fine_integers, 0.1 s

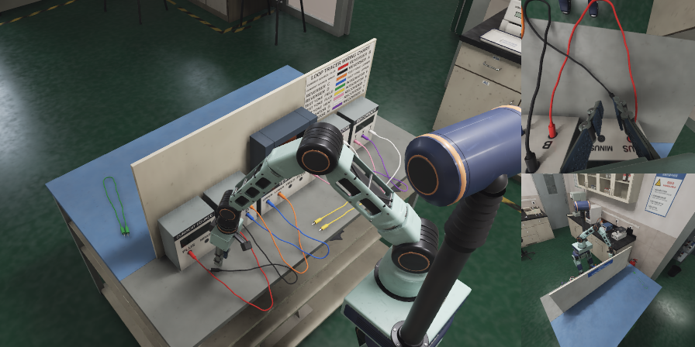R 507 250 896, 16 7 -98, -33 94 1, 24. Base. Camera -182 735 2096, 52 -49 -70, -69 -72 0
50694,24990,89617,-4977,29261,568,2429,0,0,0

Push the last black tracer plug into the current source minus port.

50696,25031,89326,-4992,29120,592,2429,-5,-1,0
